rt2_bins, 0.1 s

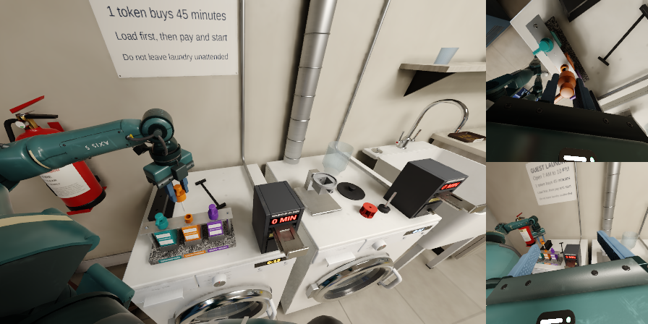R 250 -241 536, 59 80 -7, 81 -59 6, 110. L 339 350 250, 2 2 -100, 99 -14 1, 32. Base. Head 25 34. Camera 109 37 591, 75 35 -56, 42 -91 0

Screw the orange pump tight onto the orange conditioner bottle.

0 128 128 128 128 128 128 0 127 125 126 127 128 126 211 128 128 128 128 128
